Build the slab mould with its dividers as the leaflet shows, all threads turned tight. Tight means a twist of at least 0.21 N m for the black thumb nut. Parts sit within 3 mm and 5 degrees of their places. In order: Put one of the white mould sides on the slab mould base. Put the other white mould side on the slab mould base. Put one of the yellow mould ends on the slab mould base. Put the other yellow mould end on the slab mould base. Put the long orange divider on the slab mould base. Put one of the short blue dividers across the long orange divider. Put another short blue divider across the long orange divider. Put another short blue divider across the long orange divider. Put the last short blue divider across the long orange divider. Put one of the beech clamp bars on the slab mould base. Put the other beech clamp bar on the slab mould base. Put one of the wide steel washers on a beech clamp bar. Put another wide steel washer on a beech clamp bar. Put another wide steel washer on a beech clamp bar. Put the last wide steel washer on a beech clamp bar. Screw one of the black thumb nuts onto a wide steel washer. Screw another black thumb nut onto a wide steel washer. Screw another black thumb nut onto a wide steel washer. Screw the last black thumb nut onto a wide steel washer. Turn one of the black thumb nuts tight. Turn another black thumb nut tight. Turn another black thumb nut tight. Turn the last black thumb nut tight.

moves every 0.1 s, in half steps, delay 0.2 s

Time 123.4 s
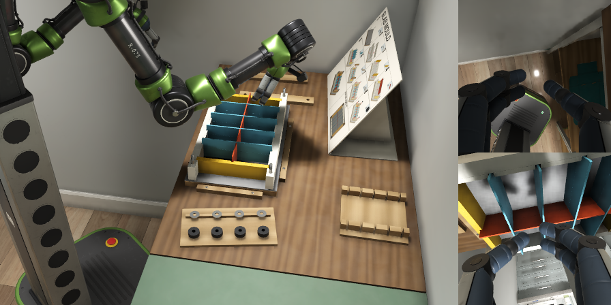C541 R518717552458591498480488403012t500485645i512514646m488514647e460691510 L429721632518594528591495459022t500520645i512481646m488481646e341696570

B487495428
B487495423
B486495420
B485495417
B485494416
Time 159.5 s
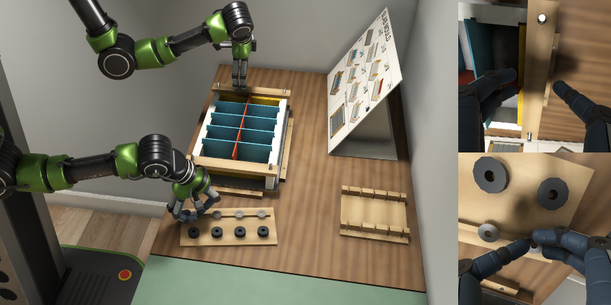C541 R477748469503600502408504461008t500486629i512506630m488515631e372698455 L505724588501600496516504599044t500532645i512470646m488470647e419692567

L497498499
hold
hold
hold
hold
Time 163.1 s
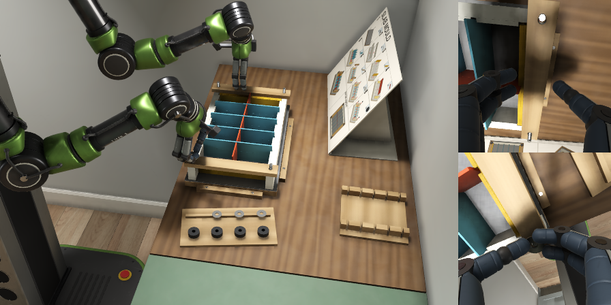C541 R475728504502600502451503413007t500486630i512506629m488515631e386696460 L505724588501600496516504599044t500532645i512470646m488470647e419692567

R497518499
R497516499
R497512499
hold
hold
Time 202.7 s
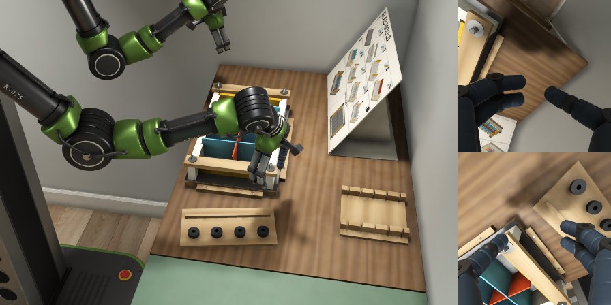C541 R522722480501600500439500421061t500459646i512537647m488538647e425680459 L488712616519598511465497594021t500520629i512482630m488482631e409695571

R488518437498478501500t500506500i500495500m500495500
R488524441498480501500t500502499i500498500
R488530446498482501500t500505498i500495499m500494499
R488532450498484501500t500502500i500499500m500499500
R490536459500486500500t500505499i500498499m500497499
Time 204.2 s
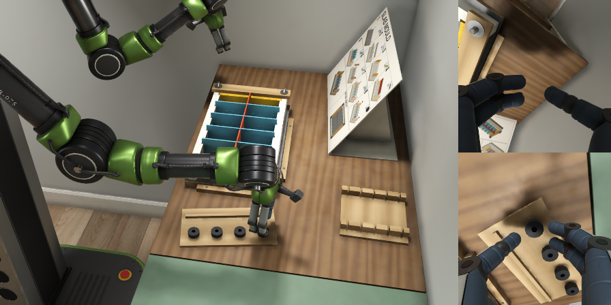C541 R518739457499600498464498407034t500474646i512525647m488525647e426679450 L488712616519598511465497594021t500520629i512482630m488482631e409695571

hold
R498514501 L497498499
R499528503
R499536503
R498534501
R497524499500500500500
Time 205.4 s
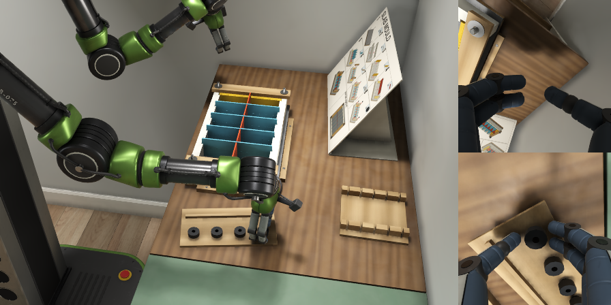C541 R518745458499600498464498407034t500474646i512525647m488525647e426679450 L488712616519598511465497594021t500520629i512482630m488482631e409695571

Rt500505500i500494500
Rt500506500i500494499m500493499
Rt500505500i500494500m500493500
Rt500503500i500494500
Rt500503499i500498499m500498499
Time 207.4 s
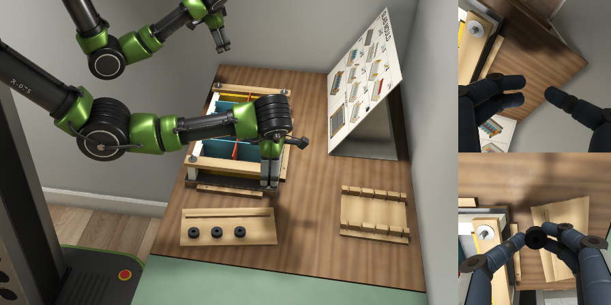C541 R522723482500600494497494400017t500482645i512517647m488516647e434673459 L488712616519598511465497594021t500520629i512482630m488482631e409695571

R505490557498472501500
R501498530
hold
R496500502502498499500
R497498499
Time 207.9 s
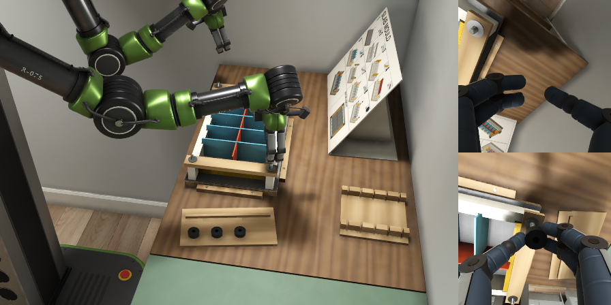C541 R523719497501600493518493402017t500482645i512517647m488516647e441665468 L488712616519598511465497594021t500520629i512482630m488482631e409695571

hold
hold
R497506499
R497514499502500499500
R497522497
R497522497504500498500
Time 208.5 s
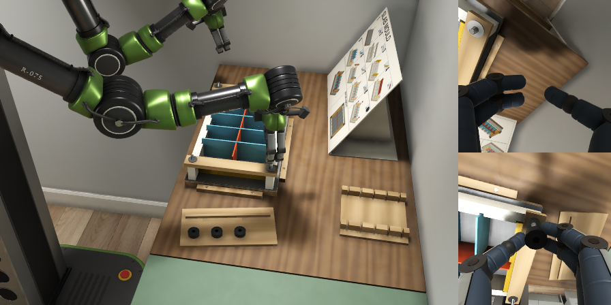C541 R523720497501600494519493402017t500482645i512517647m488516647e441665468 L488712616519598511465497594021t500520629i512482630m488482631e409695571

R497522497
R497520497
R497520497t500509497m500490496
R497518499500508500500
R497514499500546500500
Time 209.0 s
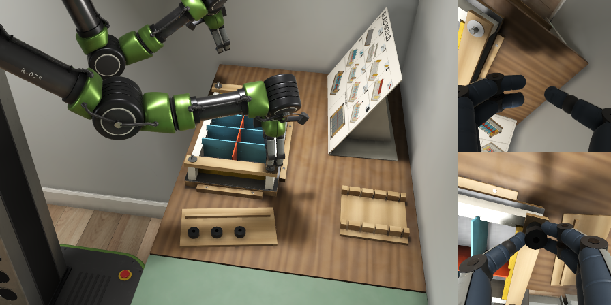C541 R523724497502600495519495402017t500482645i512517647m488516647e440665467 L488712616519598511465497594021t500520629i512482630m488482631e409695571

R497508499500592500500
R499502498500628500500
R499502498500646500500
R499502498502650499500
R499502498501644497500
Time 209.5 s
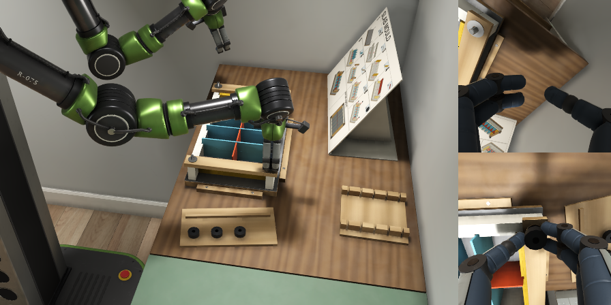C541 R524726497499600494472494404017t500482645i512516647m488516646e433672467 L488712616519598511465497594021t500520629i512482630m488482631e409695571

R500502500503606497500
R500502500501562497500
hold
hold
hold
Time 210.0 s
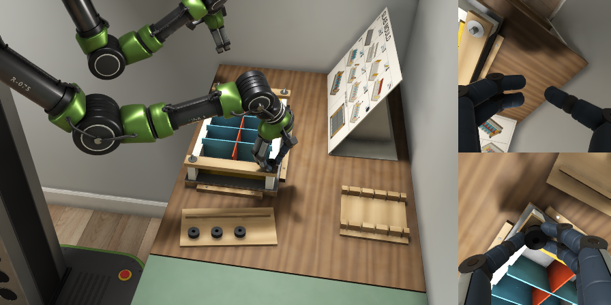C541 R524726497496600497414495449017t500482645i512516646m488516646e427677469 L488712616519598511465497594021t500520629i512482630m488482631e409695571

hold
Lt500502502i500497502m500498502
R497500499 Lt500514512i500486511m500486511
Lt500535518i500466518m500466517
Lt500547514i500457514m500456514
Lt500541505i500461506m500461506
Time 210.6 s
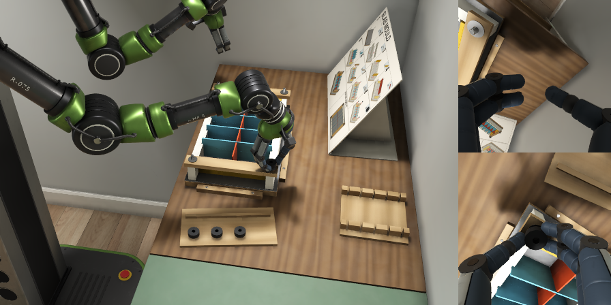C541 R524726497496600497412495452017t500482645i512516647m488516646e427677469 L488712616519598511465497594035t500527636i512475637m488475637e409695571

Li500477500
Lt500511498i500485498m500486498
hold
hold
Rt500505499i500495499m500495499 L501490473500514500500t500491500i500509500m500509500
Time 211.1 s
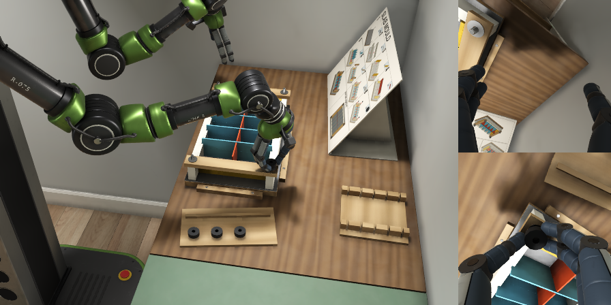C541 R524726497496600497412495452017t500482645i512516647m488516646e427677469 L488712616519598511465497594125t500573646i512430647m488430647e409695571

Rt500499500i500499500m500499500 L503482446499530503500t500488500i500512500m500512500
Rt500498500i500501500m500501500 L506480404497544503500t500488500i500511500m500511500
R497498499t500497500i500503500m500503500 L511482376498552505500t500489499i500510499m500510499
R497480499t500496500i500504500m500504500 L511488354498556505500t500489500i500511500m500511500
R497458495t500495500i500507500m500506500 L514490341498558505500t500489500i500511500m500511500
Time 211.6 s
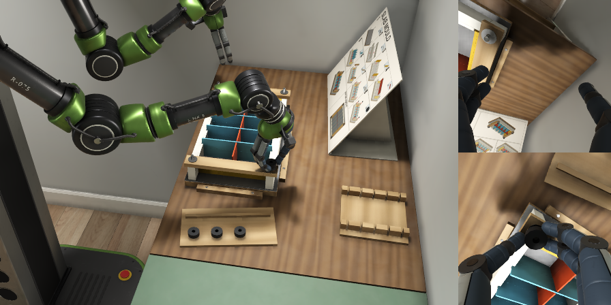C541 R524726497496600497412495452020t500480645i512518647m488518647e427677469 L489709607519598507480497598107t500563646i512438647m488439647e407695568

R497438470501506497500t500497500 L514494335497558508500t500488500i500512500m500512500
R497432437500514496500t500498500 L513498333497556508500t500488500i500511500m500511500
R498438395500522496500i500501500 L513500333499556507500t500488500i500511500m500511500
R500446361502526495500 L515502332498554505500t500488500i500512500m500512500
R500454339501528493500 L514504330498554505500t500488500i500512500m500512500
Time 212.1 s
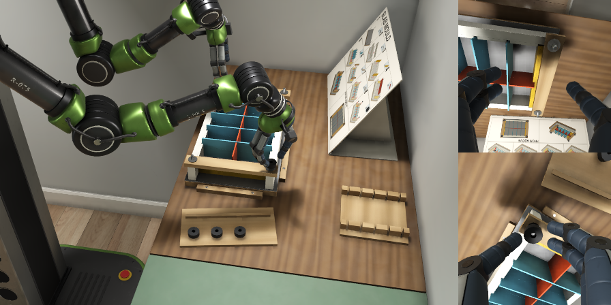C541 R524718492497600497411496456031t500476645i512524647m488524647e426678466 L493708575516599499520498598073t500545646i512455647m488455647e405696562

R501460330501528493500 L514506330499554507500t500488500i500512500m500512500
R499464326499528494500 L515508332501554506500t500489500i500512500m500512500
R499466326499528494500 L516510334501554506500t500496499i500503499m500503499
R499468326499530494500 L516514334500554504500t500497500i500503500m500503500
R499472326498530492500 L516516334500554504500t500498500i500502500m500502500
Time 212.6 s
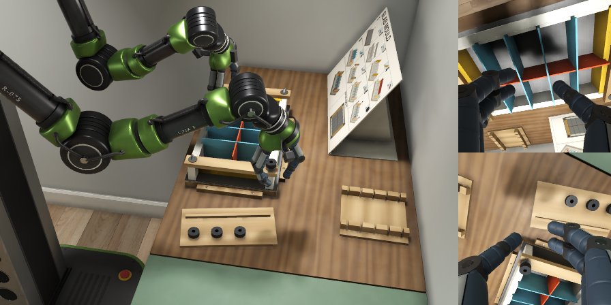C541 R525709460501600499404501473031t500475645i512524647m488524647e424680454 L496710542510599495554499584040t500529646i512471647m488472647e410694555

R501474326498530492500 L516518334502554504500t500494499i500505499m500505499
R501478326497528493500 L514522335502554504500t500499500i500501500m500501500
R501482332497528493500 L514526335502554504500t500496499i500503499m500503499
R499488342497528495500 L515530337502554504500t500502501i500500501m500500501
R498498367497526495500 L515536337502554504500
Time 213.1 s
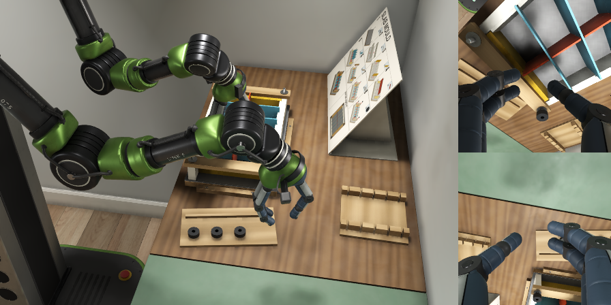C541 R525704425506600497400506493031t500475645i512524647m488524647e425679442 L499713508504600495581500558033t500525645i512475646m488475646e417691544

R497504393497522495500 L516540340503554503500
R498508435496516495500 L514550344503554503500t500501500
R498504468 L515558352503554503500
L512568369503550503500
L510574394503546501500
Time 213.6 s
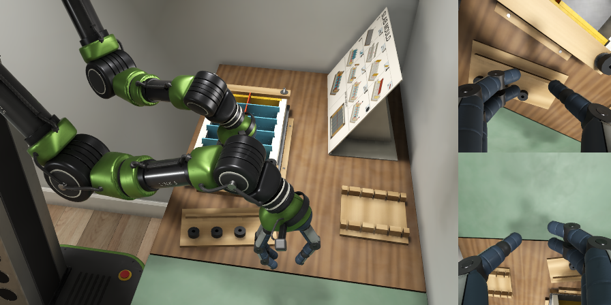C541 R525704402508600496401509508031t500475645i512524647m488524647e426677435 L502721479500600497596501528034t500526646i512475647m488475647e423685532

R497498503500500500500 L507578424502536499500
L505574454500528500500
L502554477
hold
R499496503
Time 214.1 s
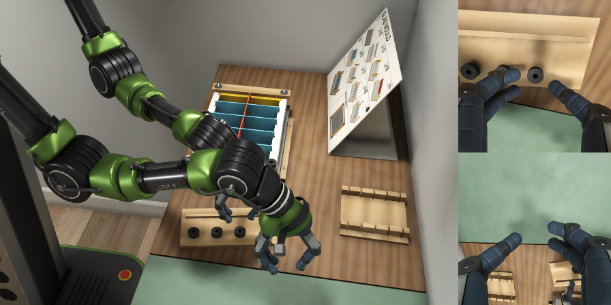C541 R525705401509599494401509510031t500475645i512524647m488524647e425677434 L504737457497600501600503497034t500526646i512475647m488475647e429675520

L499502503499502498500
hold
hold
hold
hold
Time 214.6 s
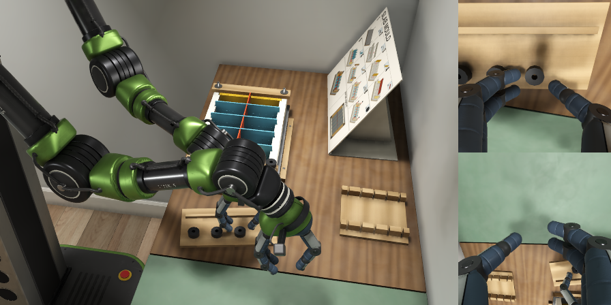C541 R526705401509599494401509510031t500475645i512524647m488524647e426677434 L504739456498600500600502494034t500526646i512475647m488475647e429675520

L498498505
R498496505
R499496507 L499498507
hold
R498498505
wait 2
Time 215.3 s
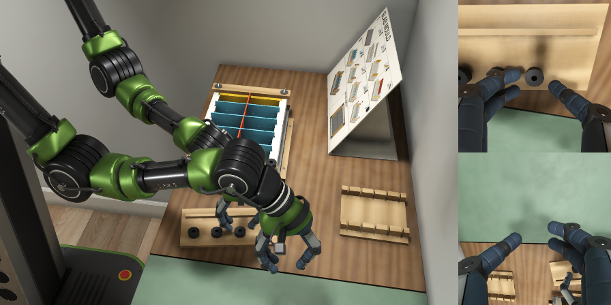C541 R526704401509599494401509510031t500475645i512524647m488524647e426677435 L505739457498600500600502494034t500526646i512475647m488475647e428676520

L498510501
L497524499
L497532499498498501500
L498532501
L499522503
L499512503500500500500
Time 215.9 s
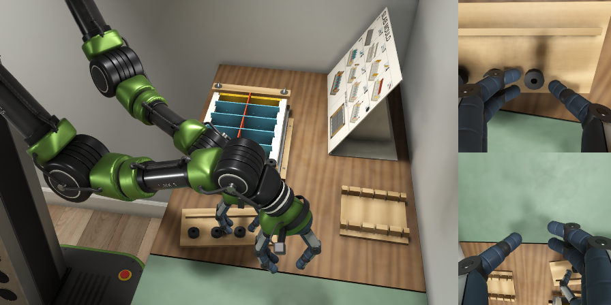C541 R526704401509599494401509510031t500475645i512524647m488524647e426677435 L505742456498600500600502494034t500526646i512475647m488475647e429675520

hold
hold
hold
Lt500496500i500505500m500505500
Lt500495500i500506500m500506500
Lt500495500i500506500m500506500
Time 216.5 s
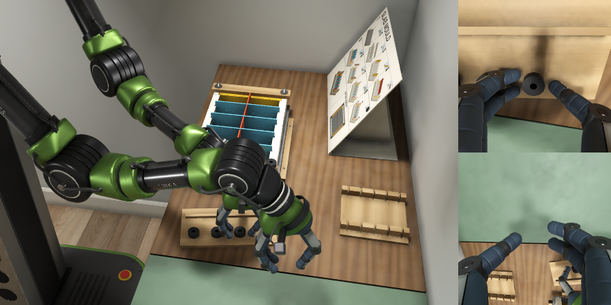C541 R526704401509599494401509510031t500475645i512524647m488524647e426677435 L505745456497600500600503495034t500526646i512475647m488475647e429675519

Lt500495500i500506500m500506500
Lt500495500i500506500m500506500
Lt500495500i500506500m500506500
L497498503t500500499i500501499m500506499
L497498503t500495498i500505498m500503498
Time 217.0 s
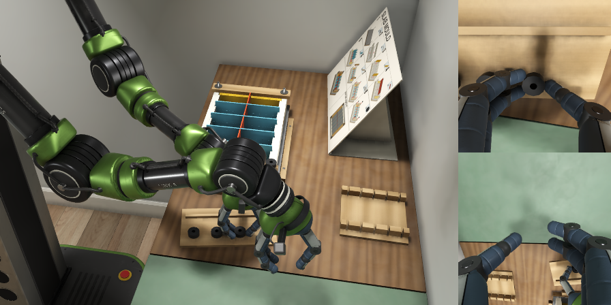C541 R526704401509599494401509510031t500475645i512524647m488524647e426677435 L505745456497600500600503495021t500520646i512481647m488482647e429675519

Lt500491497i500507497m500505498
Lt500488496i500508497m500506497
L499494503t500491497i500507498m500505498
L499480503
L498462505500498500500
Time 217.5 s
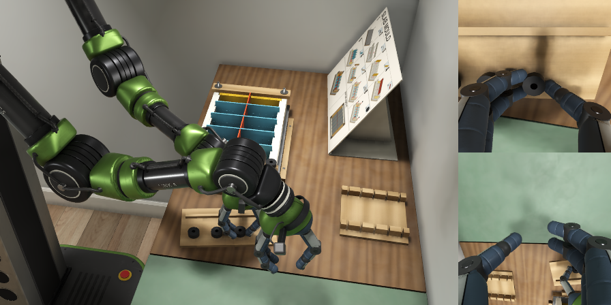C541 R526704401509599494401509510031t500475645i512524647m488524647e426677435 L505745456497600500600503495018t500519645i512482647m488484647e429675520

L502438514500492500500
L505418529500484500500
L512404559500472500500
L518398586500462500500i500509497m500506498
L527406615501454502500t500491497m500507498
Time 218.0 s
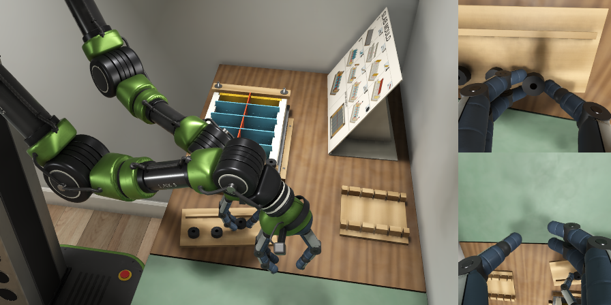C541 R526704401509599495401509510031t500475645i512524647m488524647e426677435 L505737458497600500600503498018t500519645i512482647m488484647e429676521

L532418635501450502500t500490496i500510496m500508497
L536430649501448502500i500511496
L537442655499446503500
L538452659499446503500
L540462662501446502500
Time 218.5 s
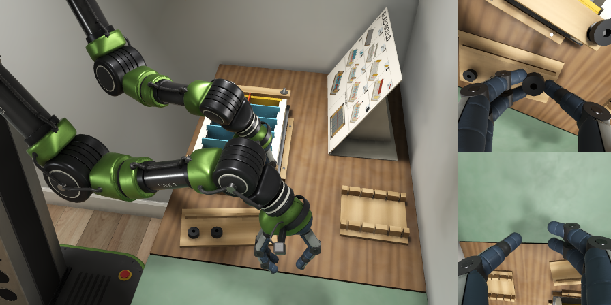C541 R526704401509599495401509510031t500475645i512524647m488524647e426677435 L510720479497600499596503527018t500519645i512482647m488484646e429680529

L538470663501446502500
L538474663501446502500
L539478665501446502500
L541484664501446502500
L541488664500446500500
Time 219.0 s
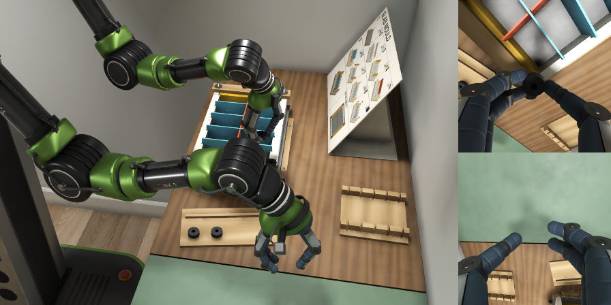C541 R526704401509599495401509510031t500475645i512524647m488524647e426677435 L519712511497600497579505561018t500519645i512482647m488485646e433682540

L539494665500446500500
L539498665500446500500
L538502663500444500500
L538508663500444500500
L538514659500444500500
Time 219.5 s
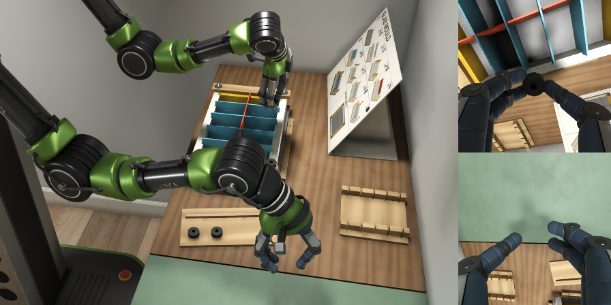C541 R526704401509599494401509510031t500475645i512524647m488524647e426677435 L528710546498600495548506587018t500519645i512482647m488485646e441680553

L535522651500446500500
L532528635500448500500
L524536608500454500500
L517540578500462500500
L508532545500476500500
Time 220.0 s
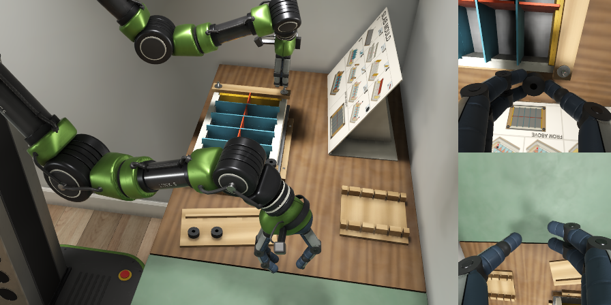C541 R526704401509599494401509510031t500475645i512524647m488524647e426677435 L535713574499600493516507599018t500519645i512482647m488485646e448675563

hold
hold
hold
hold
hold
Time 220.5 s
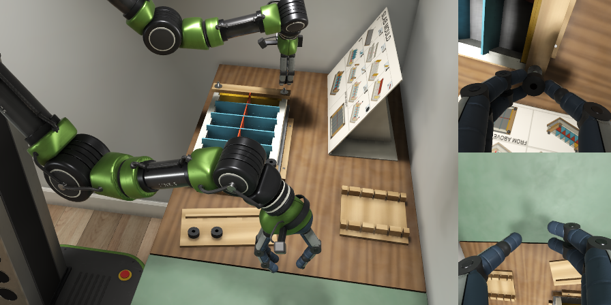C541 R526704401509599494401509510031t500475645i512524647m488524647e425677435 L537719584500600493499507600018t500519645i512482647m488485646e451672567

hold
L497498497
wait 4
L500506500
L502514499501500502500
L502520499
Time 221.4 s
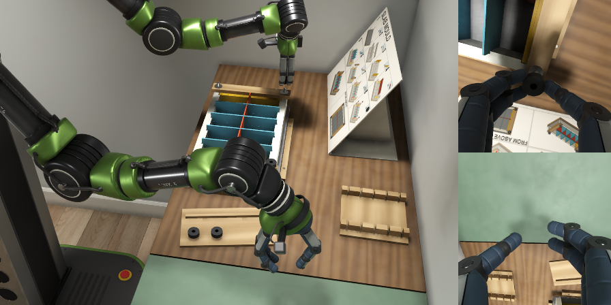C541 R526704401509599494401509510031t500475645i512524647m488524647e426677435 L537719584500600493499507600018t500519645i512482647m488485646e451672567

L502522499
L500520500501500502500
L500520500
L498518501
L498518501500508500500
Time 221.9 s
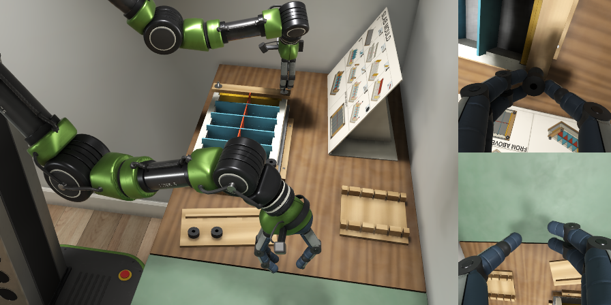C541 R526704401509599494401509510031t500475645i512524647m488524647e426677435 L538723583499600494499506600018t500519645i512482647m488485646e452671567

L497516499500546500500
L499510498500592500500
L500502496499628498500
L498500496499646498500
L498500496501650497500
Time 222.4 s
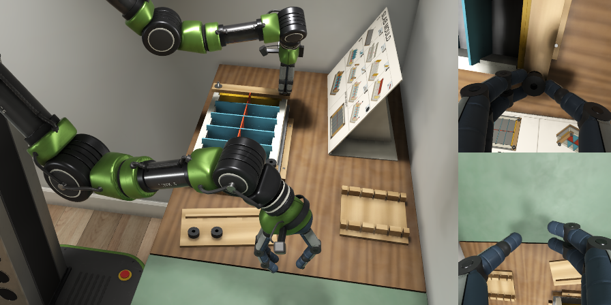C541 R526704401509599494401509510031t500475645i512524647m488524647e426677435 L538726584497600494517507598018t500519645i512483647m488485646e450673567

L498500496501644497500
L498500496501606497500
L499500498500562496500
hold
L500500500499508498500
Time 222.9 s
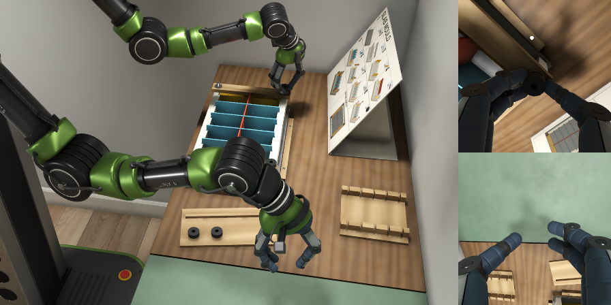C541 R526704401509599494401509510031t500475645i512524647m488524647e426677435 L538726583493600499590507543018t500519644i512483647m488485646e440681569

hold
hold
R498468501 L499500498t500495499i500506498m500503499
R498436501 Lt500501500i500501500m500501500
R498402501 Lt500502500i500499500m500499500
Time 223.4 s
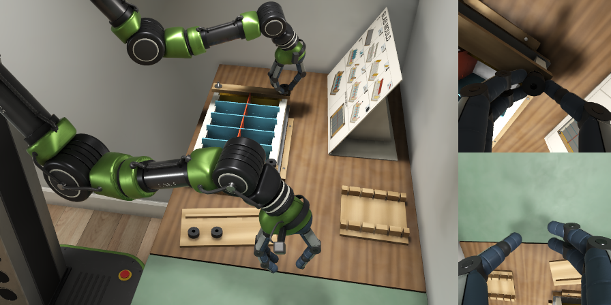C541 R526704401509599494401509510031t500475645i512524647m488524647e426677435 L538726583494600500594506532018t500519644i512482647m488485646e439682569

R497388499 L499496498t500503500i500498500m500497500
R497388499 L500478500t500504500i500496500m500496500
R497400499 L497458497t500505500i500494499m500492500
R496432500 L488444475500496500500
L476444447500492500500t500502501i500497500
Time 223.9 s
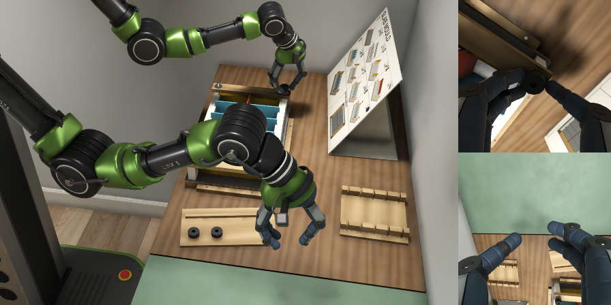C541 R526684401509599494401509510031t500475645i512524647m488524647e432671432 L538724583494600500594506532027t500523645i512478647m488481646e439682569

L462458408500488500500t500501501
L452470377499486498500
L443484354499484498500m500499500
L440490347499484498500
R498498501 L438496343500484500500
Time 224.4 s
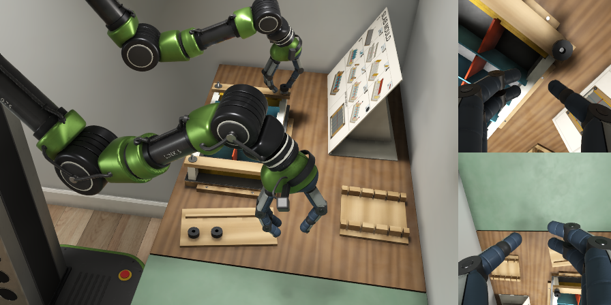C541 R526679401509599494401509510031t500475645i512524647m488524647e433670432 L533716568495600499592505538033t500526646i512475647m488476646e437683564

L438498343500484500500
L438502342500486500500
L438504342499486498500
L438508342499486498500
L438508343499486498500
